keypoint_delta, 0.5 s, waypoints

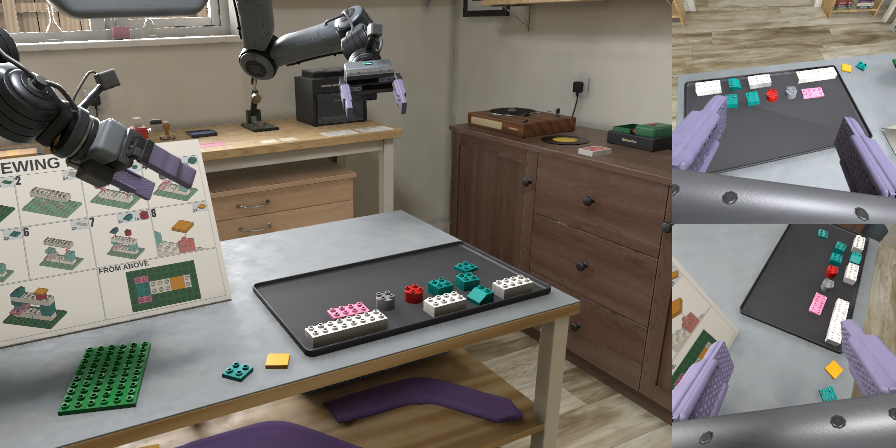R -251 216 845, 63 60 49, 75 -31 -58, 94. L 73 169 1201, 10 51 -85, -99 5 -9, 94. Base. Camera 471, -1 32 95, 100 3 0

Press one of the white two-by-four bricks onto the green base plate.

R500500500 L500500500 B500650500
